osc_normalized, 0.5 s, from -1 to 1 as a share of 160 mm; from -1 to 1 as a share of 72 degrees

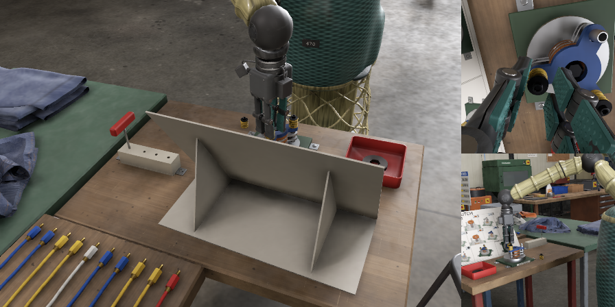R 787 45 115, 1 0 -100, -90 44 -1, 26. Camera 1534 289 658, -71 -34 -62, -38 92 -7

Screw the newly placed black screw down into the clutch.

[-0.002, -0.003, 0.002, -0.001, 0.000, 0.321, 0.54]
